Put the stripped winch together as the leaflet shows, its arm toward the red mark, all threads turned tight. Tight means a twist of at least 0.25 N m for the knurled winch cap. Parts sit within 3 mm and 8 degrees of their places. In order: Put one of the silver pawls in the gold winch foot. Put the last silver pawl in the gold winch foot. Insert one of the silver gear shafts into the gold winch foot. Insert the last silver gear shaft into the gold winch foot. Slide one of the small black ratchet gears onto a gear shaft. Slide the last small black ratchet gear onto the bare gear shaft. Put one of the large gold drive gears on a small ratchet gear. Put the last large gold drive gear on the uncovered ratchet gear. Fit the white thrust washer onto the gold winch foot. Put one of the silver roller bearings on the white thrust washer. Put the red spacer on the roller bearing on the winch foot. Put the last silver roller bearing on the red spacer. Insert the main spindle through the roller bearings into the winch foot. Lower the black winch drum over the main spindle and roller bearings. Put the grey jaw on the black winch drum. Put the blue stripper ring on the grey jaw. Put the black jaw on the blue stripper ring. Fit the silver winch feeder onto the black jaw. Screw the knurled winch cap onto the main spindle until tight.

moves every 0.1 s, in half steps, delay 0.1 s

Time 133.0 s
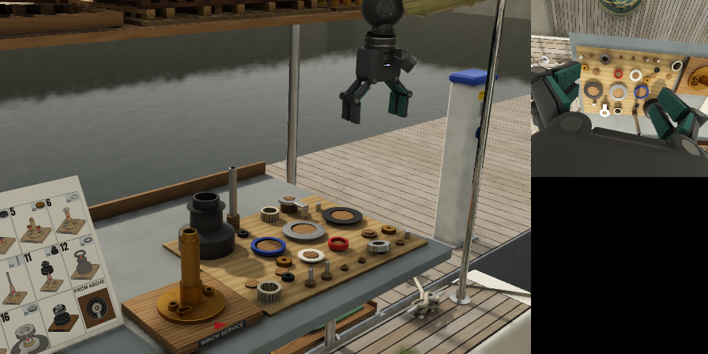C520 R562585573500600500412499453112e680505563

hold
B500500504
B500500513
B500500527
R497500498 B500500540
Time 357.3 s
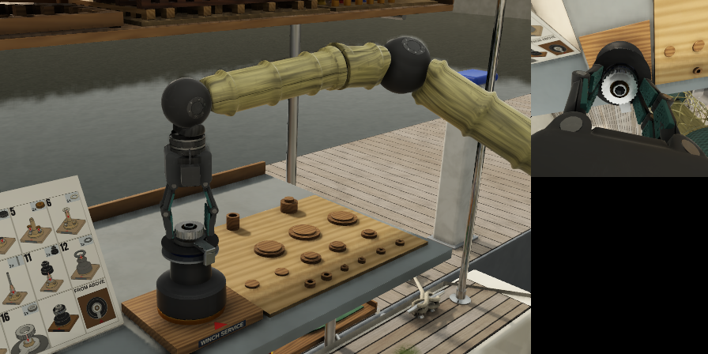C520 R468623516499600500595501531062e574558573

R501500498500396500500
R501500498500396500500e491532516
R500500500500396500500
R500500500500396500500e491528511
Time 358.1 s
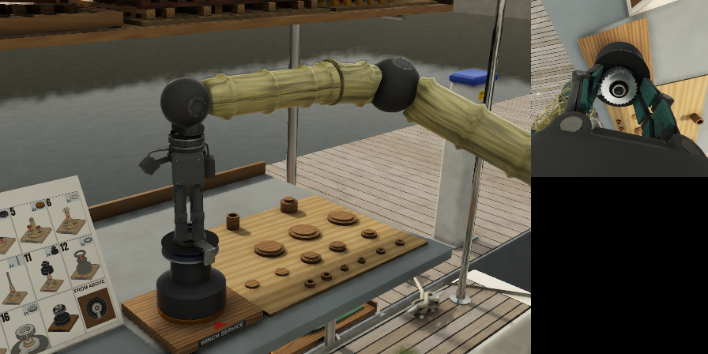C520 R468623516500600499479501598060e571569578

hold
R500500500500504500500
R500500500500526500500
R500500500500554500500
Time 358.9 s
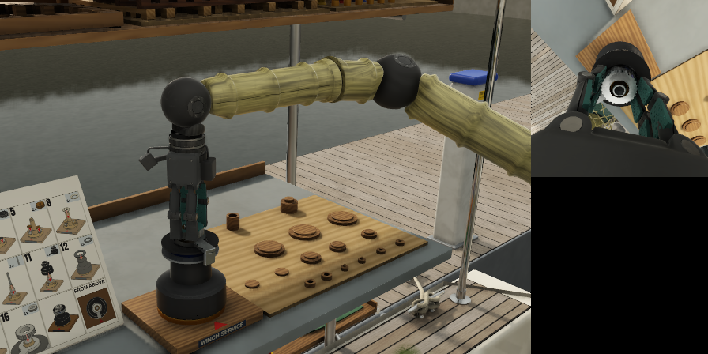C520 R468623516499600499527501596053e572566577

R500500500500604500500e508472486
R500500500500604500500
R500500500500606500500e506470482
R498500499502608501500
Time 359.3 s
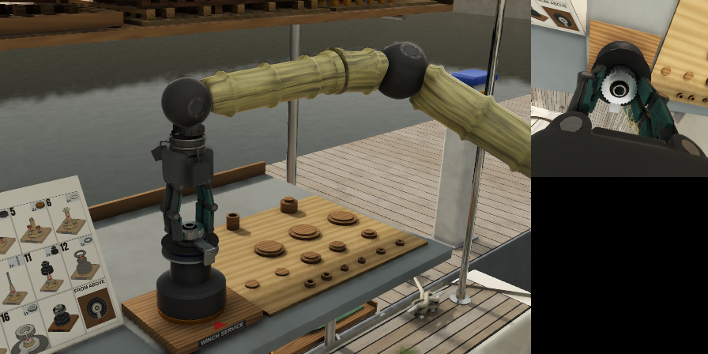C520 R468623516499600499587501549053e574559574

R498500499502608501500e507468476
R498500499500610500500
R500500500500610500500
R499500497501610498500e506468466
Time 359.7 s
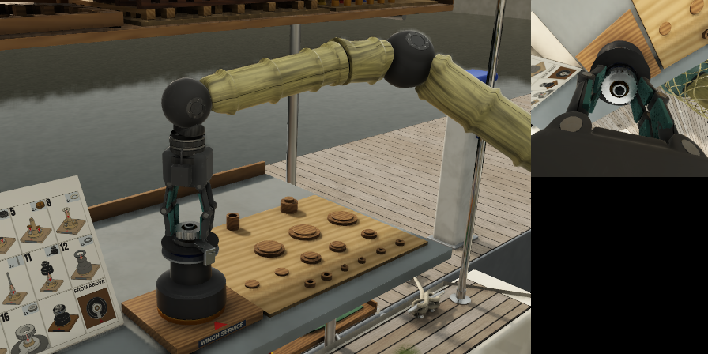C520 R468623516499600500596501470053e576553569

R499502497501610498500
R499502497500610500500e507470465
R500502500500614500500
R499502497500614500500e505468459
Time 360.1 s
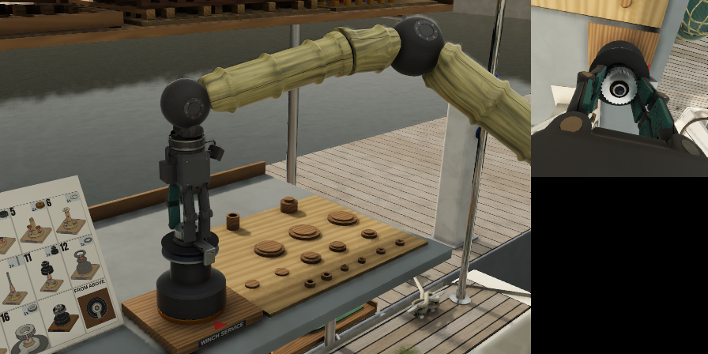C520 R468623516500600501543501410053e577545562

R499502497501614498500
R500502500501616498500e506472455
R500502500502616501500
R500502500503614499500e507474448
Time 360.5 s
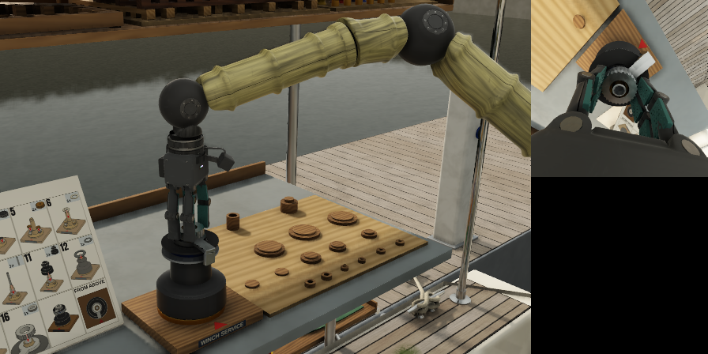C520 R468623516501600500459500409053e579539552

R500502500503614499500
R500502500501614498500e506478446
R500502500501614498500
R500502500501614498500e503482439
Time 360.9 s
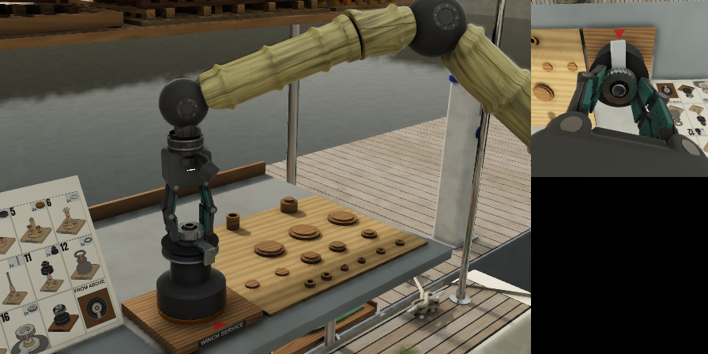C520 R468623516501600499404500471053e580533541

R501504498504612498500
R501504498502596497500e502490445
R501502498501574498500
R500502500500542500500
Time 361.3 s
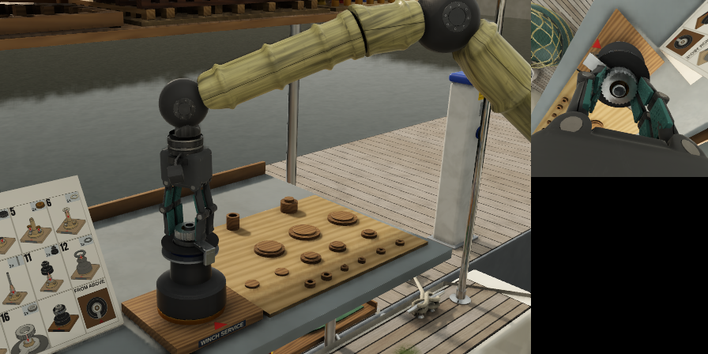C520 R468622516500600499413501549053e582529529

R501502498
hold
hold
R501502498501498498510
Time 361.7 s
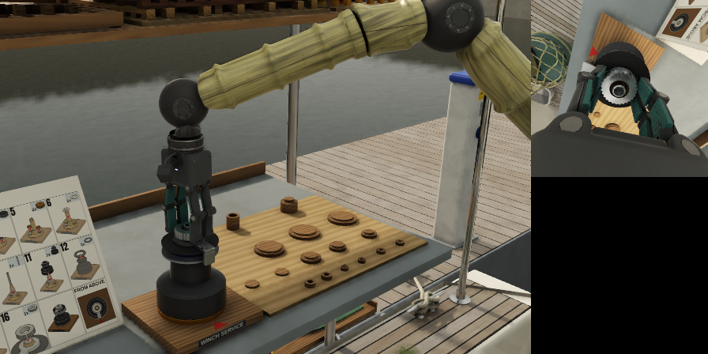C520 R468622516500600499424501565053e582529525

R501502498501498498509
R500502500500500500500
hold
R502498501500484500500
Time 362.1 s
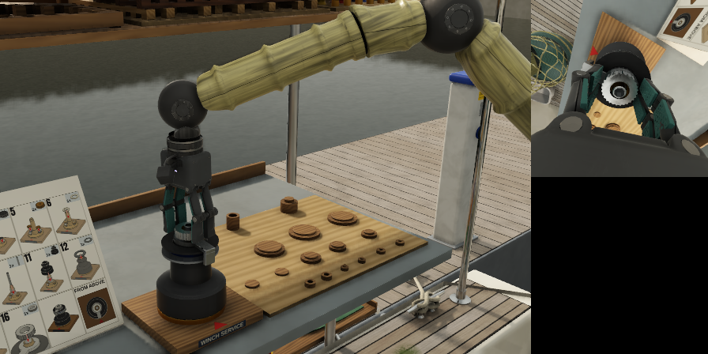C520 R468623516501600500424501565062e582529525

R500498500500456500500e498506531
R500500500500426500500
R500500500498402499500
R500500500498390499500e494518561
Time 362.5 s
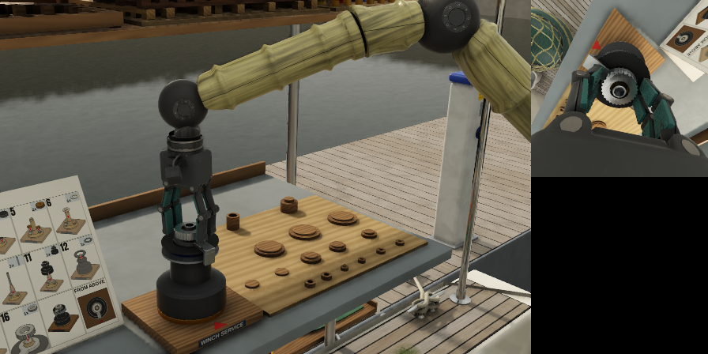C520 R468623516501600500408501538062e581530531

R500498500500386500500
R500500500499386502500
R501500498498386499500e494526559
R500500500498386499500
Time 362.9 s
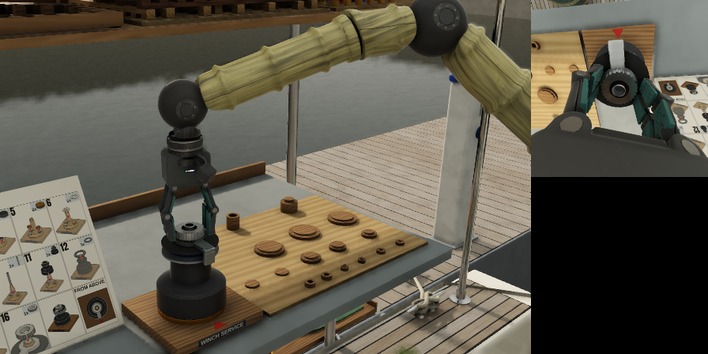C520 R468623516501600501410501457062e580533543

R499500502500386500500
R500498500500386500500e492530549
R501498498500386500500
R500502500498386499500e492534546
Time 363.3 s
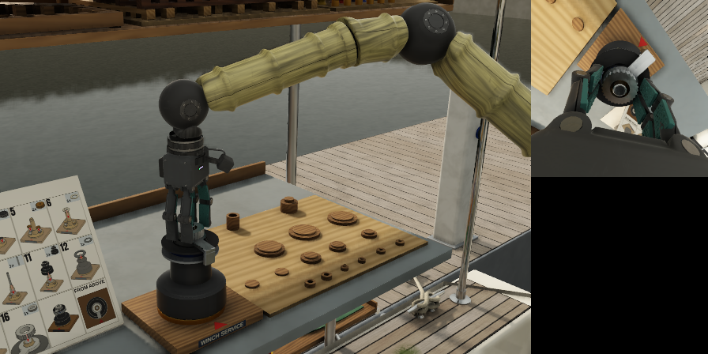C520 R468623516500600501474501403062e578540554

R500502500498384499500
R500500500500386500500e492536542
R501498498500390500500
R500500500500392500500
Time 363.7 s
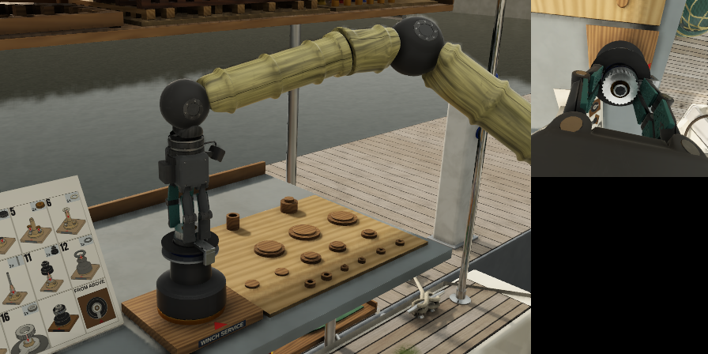C520 R468623516499600501556501417062e577547563

R500500500500390500500e491534532
R501500498500390500500
R500502500498392499500e491536527
R501500498500392500500
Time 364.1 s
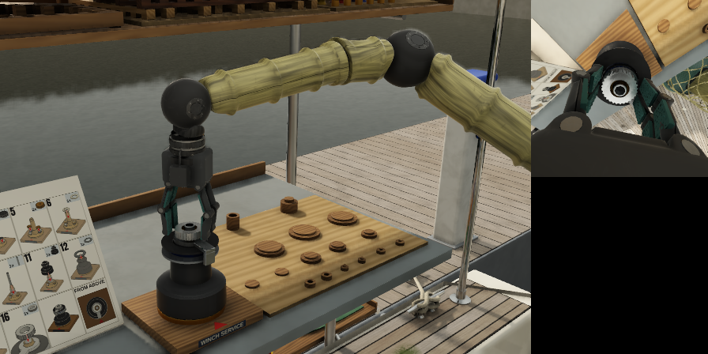C520 R468623516499600501599501485062e575554570

R500500500500392500500e491536523
R500498500500394500500
R499502502500396500500e492534518
R501500498500396500500
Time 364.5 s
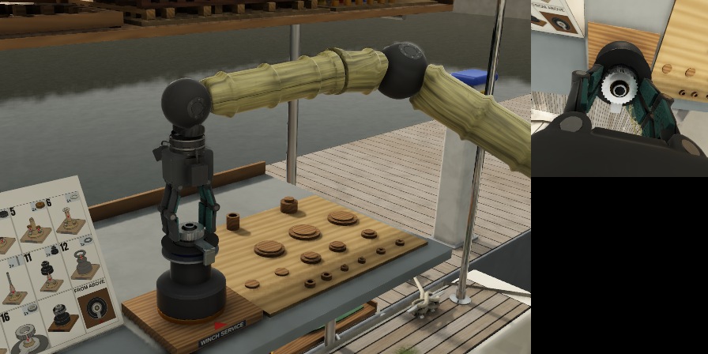C520 R468623516499600500579501561062e573561575

R501500498500396500500e491528511
R501500498500396500500
R500502500500406500500e492528509
R500500500500420500481
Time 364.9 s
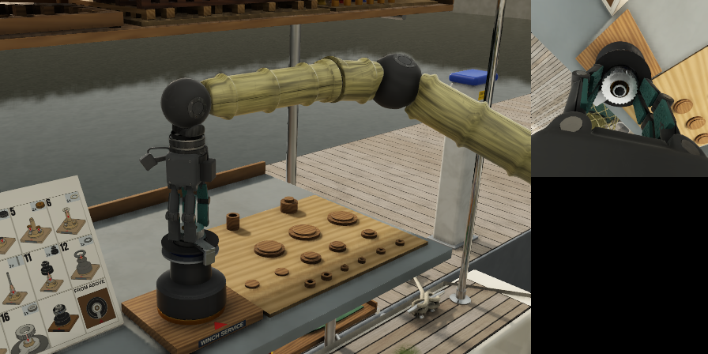C520 R468623515500600499513501599062e572567577

R500500500500446500500
R500498500500478500500
R500498500500496500500
hold
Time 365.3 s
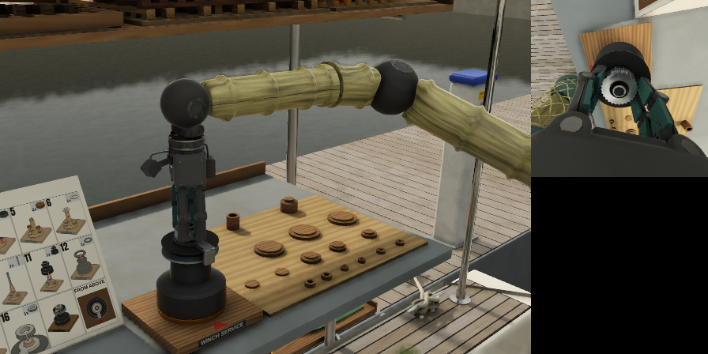C520 R468623515500600499472501596052e571570578

R500498500500518500500e500500500
R500498500500546500500
R500498500500574500500e505484496
R500498500500592500500
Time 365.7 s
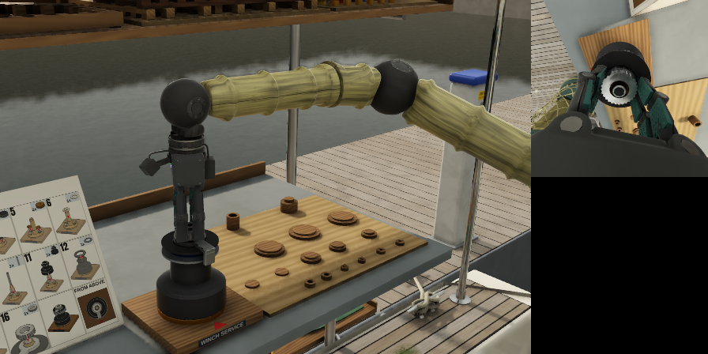C520 R468623515500600499488501599052e571569578

R500498500500602500500e506472490
R500498500500604500500
R500498500500604500500e508472486
R500498500500604500500
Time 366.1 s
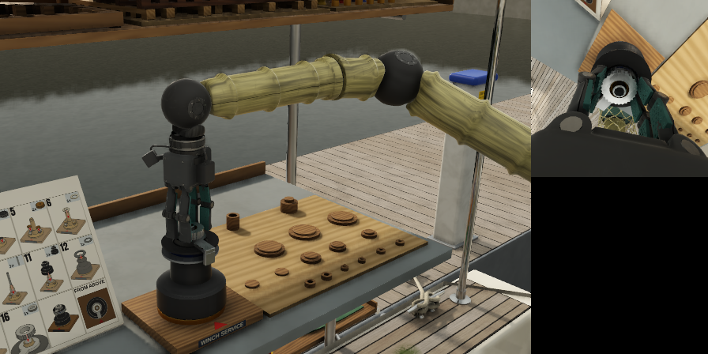C520 R468623516499600499557501582052e573564576

R500498500500604500500e507468481
R500498500500606500500e507468481
R498498499500610500500
R498498499500610500500e506468474
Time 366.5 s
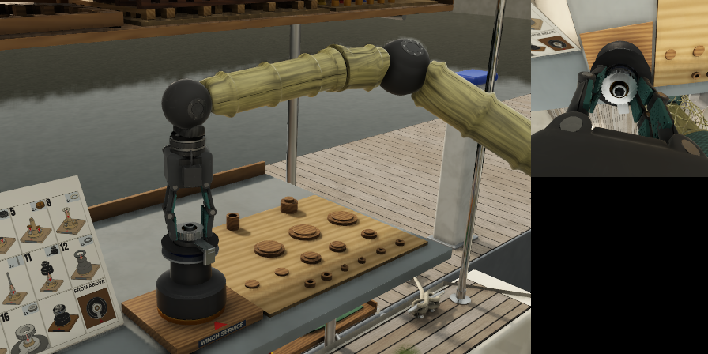C520 R468623516499600500598501518052e574557572

R498500499501610498500
R498500499501610498500e506468469
R499500497501608498500
R499500497501608498500e506470466
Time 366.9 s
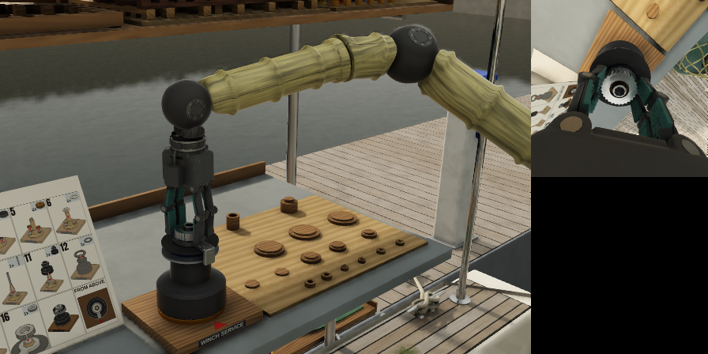C520 R468623516499600500579501439052e576550567

R499500497500610500500
R499500497500610500500e506470462
R499500497501612498500
R499500497501614498500e506470455
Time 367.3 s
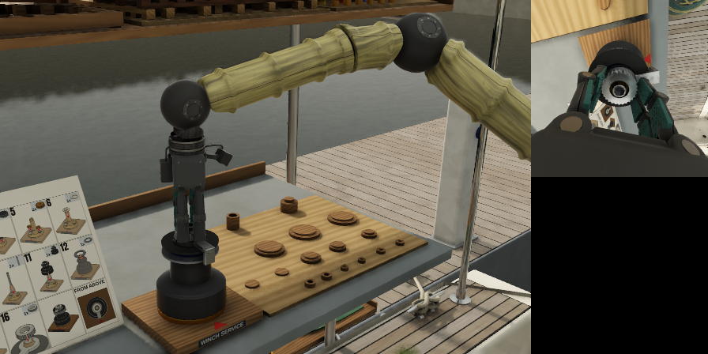C520 R468623516500600501510501400052e578543559

R499500497503616499500
R499500497503616499500e507472448
R499500497503614499500
R499500497503614499500
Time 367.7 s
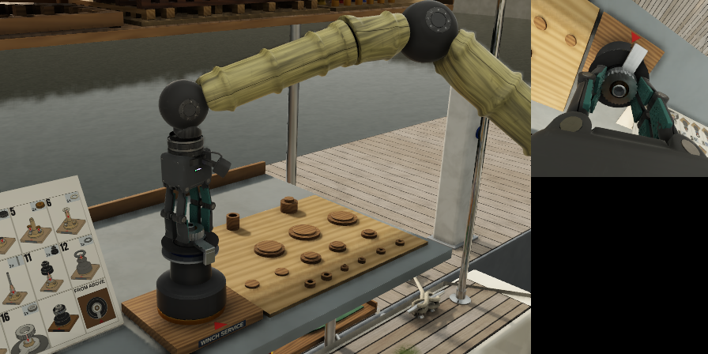C520 R468623516501600500431500428052e579537549

R501500498503614499500e505478440
R501500498503614499500
R501502498501614498500e503484439
R501502498501604498500
